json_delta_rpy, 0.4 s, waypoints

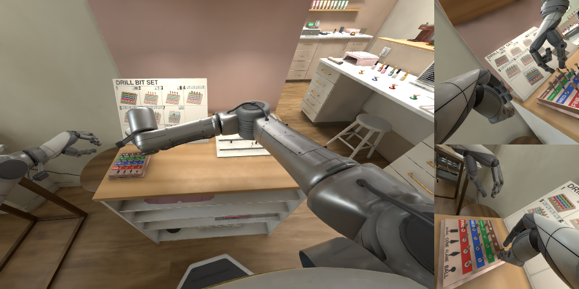R 635 199 55, 6 4 -100, 82 57 7, 4, tips 16 36 135, 17 65 135, 7 47 80, -11 43 71. L 669 382 76, 47 -33 -82, -67 47 -57, 15, tips 16 -35 134, 24 -66 136, 6 -66 135, -11 -67 131. Base. Head -14 45. Camera 134 -17 517, 68 -17 -71, -24 -97 0

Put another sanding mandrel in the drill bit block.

{"right": {"position": {"x": -4.8, "y": -33.6, "z": 31.5}, "rotation": {"roll": -0.1, "pitch": 0.1, "yaw": 0.5}, "thumb": {"thumb_x": 0.2, "thumb_y": 0.1, "thumb_z": 0.0}, "index": {"index_x": -0.1, "index_y": 0.3, "index_z": 0.0}, "middle": {"middle_x": -0.6, "middle_y": -0.1, "middle_z": -0.1}, "ring": {"ring_x": 0.0, "ring_y": 0.2, "ring_z": -0.4}}, "left": {"position": {"x": -0.1, "y": 0.2, "z": 0.0}, "rotation": {"roll": 0.1, "pitch": 0.0, "yaw": 0.5}, "thumb": {"thumb_x": -0.5, "thumb_y": 0.5, "thumb_z": 0.9}, "index": {"index_x": 0.0, "index_y": -0.2, "index_z": 0.1}, "middle": {"middle_x": 0.0, "middle_y": 0.1, "middle_z": 0.5}, "ring": {"ring_x": 0.0, "ring_y": -0.8, "ring_z": 0.1}}, "base": {"forward": -0.2, "left": -0.1, "turn_left": 0.0}, "head": {"pan": 0.1, "tilt": 0.0}}
